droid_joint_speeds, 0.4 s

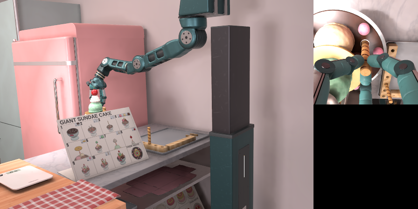R joints 0 64 34 34 -77 120, 700 61 265, -1 0 -100, -52 -85 1, 10, tips 0 -12 152, 10 6 152, -14 8 152. Torso joints 831. Base. Camera -756 1314 563, 62 -76 -16, -78 -63 -4

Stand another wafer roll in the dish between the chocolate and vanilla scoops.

[0.00, 0.00, -0.09, 0.01, 0.08, -0.05, 1.00, 0.000, 0.000, 0.000, 0.000, 0.000, 0.000, 0.000, 0.000, 0.000, 0.000, 0.000, 0.000, 0.000]
